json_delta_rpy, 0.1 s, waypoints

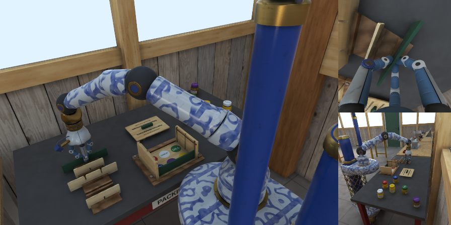R 556 353 39, -1 0 -100, 100 0 -1, 5, tips 0 -13 146, 8 6 145, -7 6 145. Base. Camera -234 419 660, 73 -44 -52, -54 -84 -5

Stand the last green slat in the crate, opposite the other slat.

{"arm": {"position": {"x": 0.0, "y": 0.0, "z": 0.5}, "grip": 0.00, "thumb": {"thumb_x": 0.0, "thumb_y": 15.7, "thumb_z": -7.9}, "index": {"index_x": -13.6, "index_y": -10.0, "index_z": -10.3}, "middle": {"middle_x": 13.6, "middle_y": -10.0, "middle_z": -10.4}}, "base": {"forward": 0.2, "left": 0.5, "turn_left": 0.0}}
